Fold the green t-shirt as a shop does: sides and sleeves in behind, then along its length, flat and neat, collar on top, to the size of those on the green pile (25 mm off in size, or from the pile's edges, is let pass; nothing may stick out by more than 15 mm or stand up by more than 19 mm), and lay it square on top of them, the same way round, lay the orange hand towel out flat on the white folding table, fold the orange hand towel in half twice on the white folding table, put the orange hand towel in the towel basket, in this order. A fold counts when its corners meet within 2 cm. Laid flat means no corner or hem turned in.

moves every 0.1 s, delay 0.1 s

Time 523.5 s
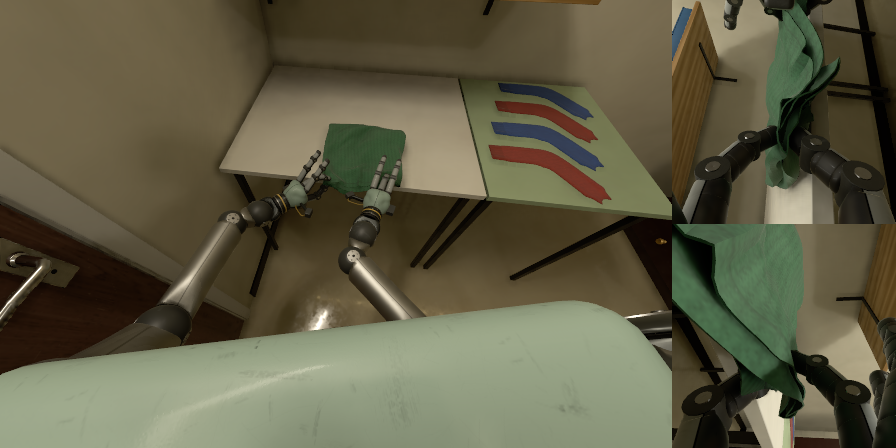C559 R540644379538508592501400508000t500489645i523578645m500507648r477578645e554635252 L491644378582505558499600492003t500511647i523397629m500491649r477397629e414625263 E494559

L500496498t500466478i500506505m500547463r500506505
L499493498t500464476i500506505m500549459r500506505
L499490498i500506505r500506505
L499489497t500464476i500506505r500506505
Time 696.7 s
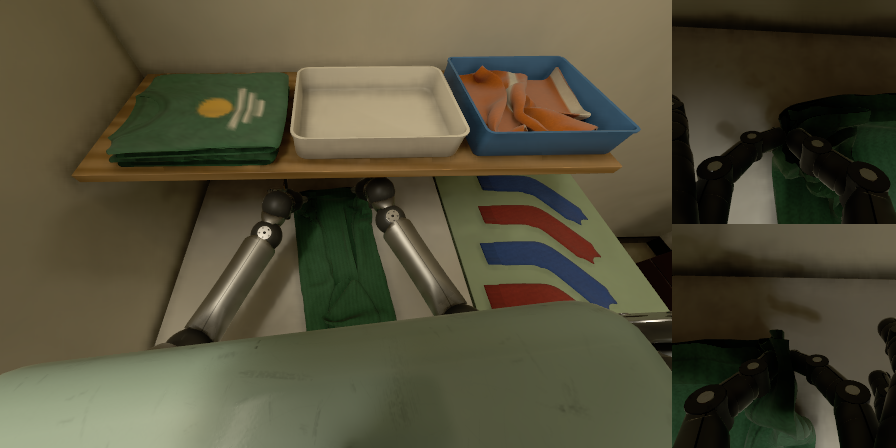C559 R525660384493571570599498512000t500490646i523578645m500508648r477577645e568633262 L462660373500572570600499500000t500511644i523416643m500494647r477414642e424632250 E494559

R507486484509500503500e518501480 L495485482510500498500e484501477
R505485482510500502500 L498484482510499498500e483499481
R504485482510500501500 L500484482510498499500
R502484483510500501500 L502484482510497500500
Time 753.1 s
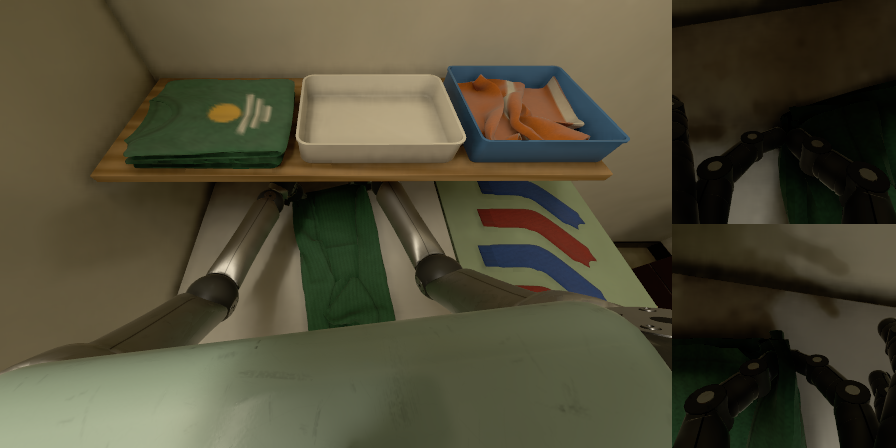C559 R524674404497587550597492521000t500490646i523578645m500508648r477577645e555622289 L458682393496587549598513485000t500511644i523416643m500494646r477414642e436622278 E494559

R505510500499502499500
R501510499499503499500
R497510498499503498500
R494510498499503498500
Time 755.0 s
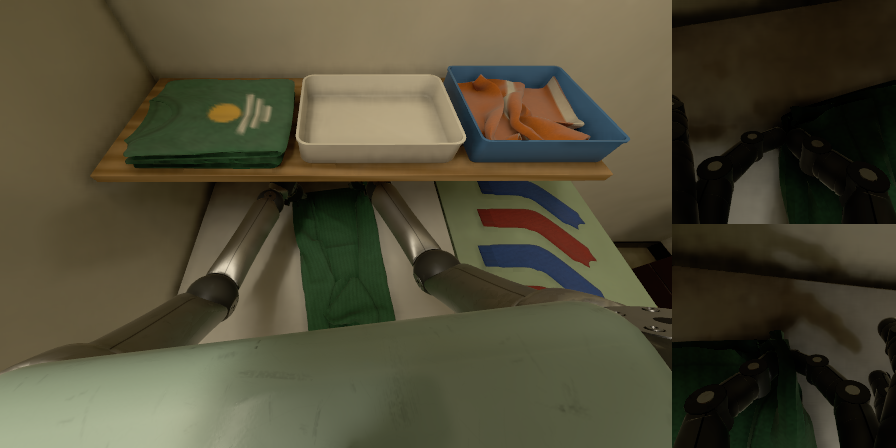C559 R525682404502588547598489516000t500490646i523578645m500508648r477577645e554621292 L458682393496587549598513485000t500511644i523416643m500494646r477414642e436622278 E494559

R498499498t500505495i500516491m500487490r500517491
R498499498500500501500t500488499m500511498r500516491
R498499499t500485500i500517489m500516499r500517489
R498499499500500501500t500483501i500513490m500518500r500512491
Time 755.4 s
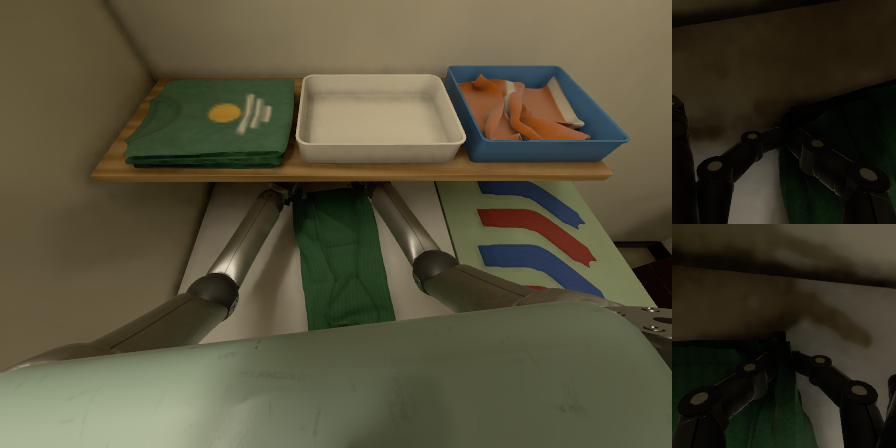C559 R524682404501588547598491516013t500484644i523593636m500514646r477594636e554621291 L458682393496587549598513485000t500511644i523416643m500494646r477414642e436622278 E494559

Rt500490500m500511500r500509493
R499499499500500501500t500497500m500503500
R499498499
R498499499500500501500
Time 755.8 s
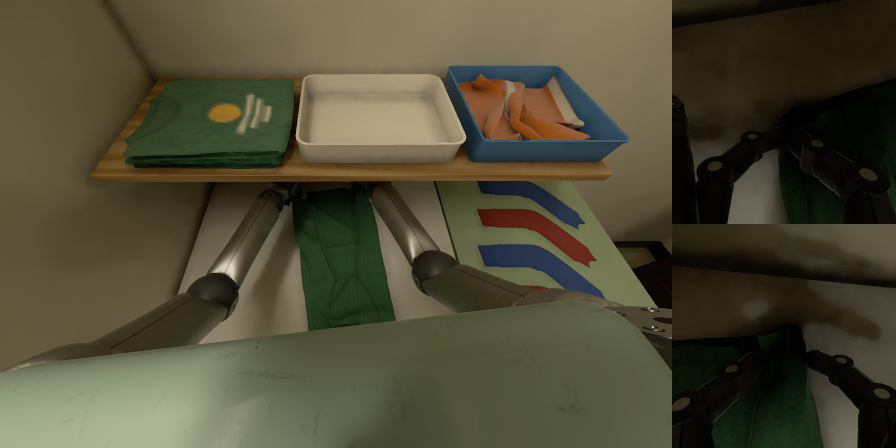C559 R523682404499588547598492516032t500474645i523602630m500524646r477602630e553621291 L458682393496587549598513485000t500511644i523416643m500494646r477414642e436622278 E494559

R498499499e501497503
hold
hold
R500499498
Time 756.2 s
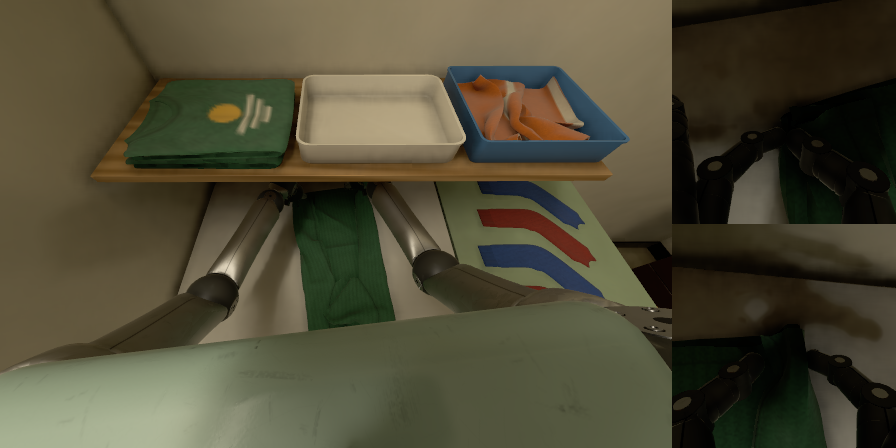C559 R523682404499588547598493516030t500475645i523602629m500523647r477602630e554621291 L458682393496587549598513485000t500511644i523416643m500494646r477414642e436622278 E494559

hold
hold
hold
R500494500
R500489500
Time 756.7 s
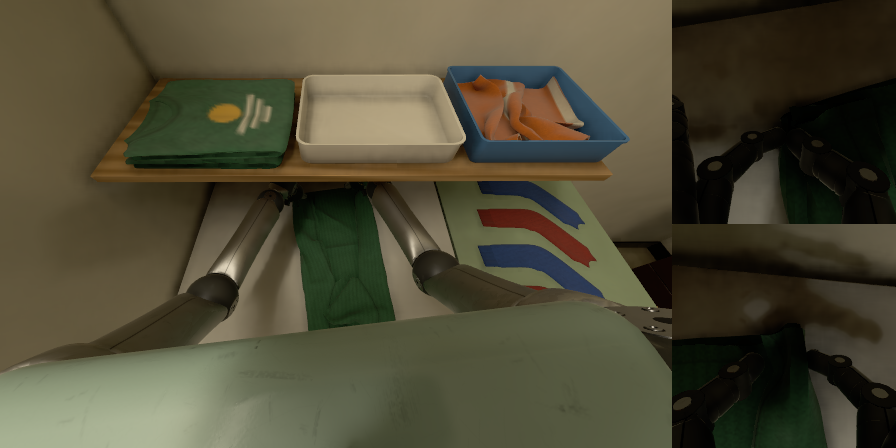C559 R523681404499588547598493516030t500475645i523602629m500523647r477602630e554621291 L458682393496587549598513485000t500511644i523416643m500494646r477414642e436622278 E494559

R500487500499500500500
R500488499
R497490500499501500500
R495492501498501500500
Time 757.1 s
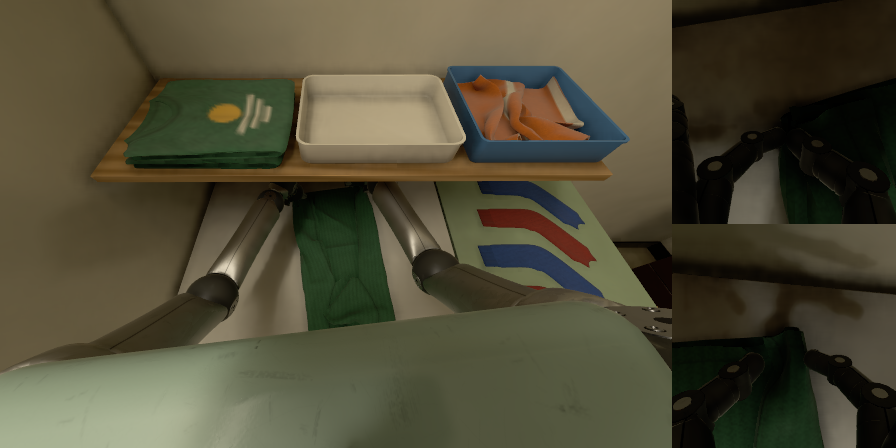C559 R523677404499589546598493516030t500475645i523602629m500523647r477602630e554621292 L458682393496587549598513485000t500511644i523416643m500494646r477414642e436621278 E494559

R492494501
R490496501
R493498500
hold
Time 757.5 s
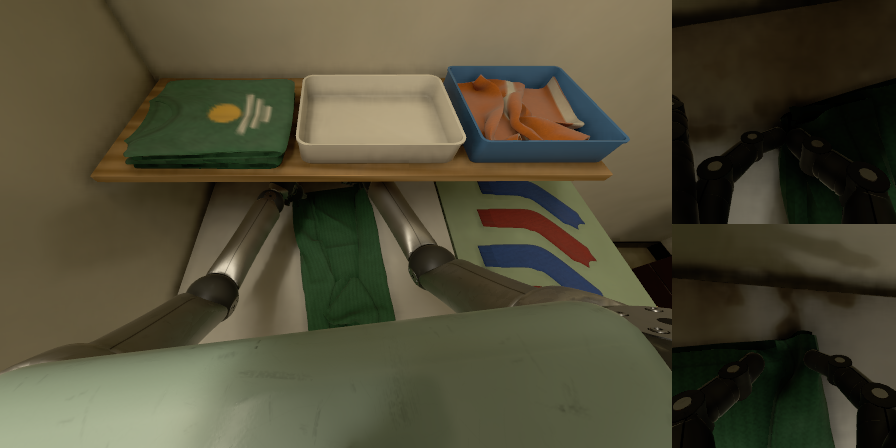C559 R519675405499589545599493515030t500475645i523602629m500523647r477602630e551619294 L458682393496587549598513485000t500511644i523416643m500494646r477414642e436622278 E494559

hold
R502501500501500499500t500501500m500499500
R504504501502500499500t500504500m500496500
R504506501503499499500t500505500m500495500
R503507500503499499500t500503499m500496499
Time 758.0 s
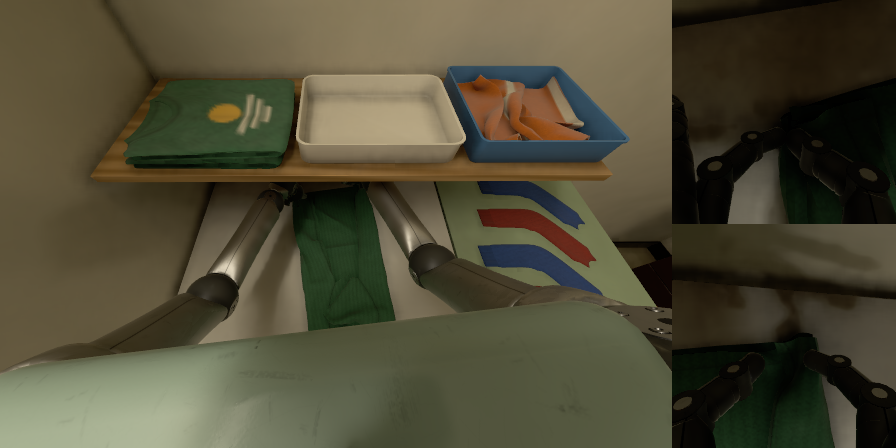C559 R520676406500589546599492515029t500476645i523602629m500522647r477602630e552619294 L458682393496587549598513485000t500511644i523416643m500494646r477414642e436622278 E494559

R503508500502500500500t500512496i500497503m500481493r500498502
R502508500t500501500i500501500m500499500r500500499
R500508499t500508498i500497502m500489497r500499501
R499507499t500497502i500501499m500508503r500502498
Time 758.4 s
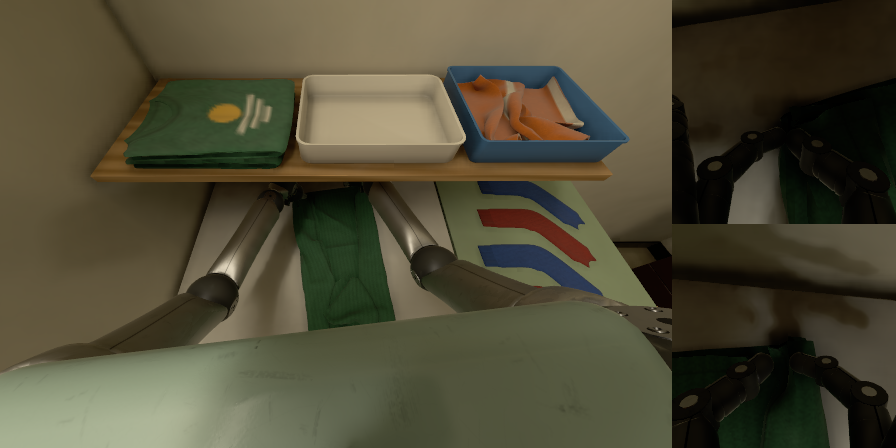C559 R521680406500588548598491515009t500484643i523602630m500510643r477601631e553620293 L458682393496587549598513485000t500511644i523416643m500494646r477414642e436622278 E494559

R500507498i500501499
R500506499i500503498
Ri500504496
R500500499i500502498
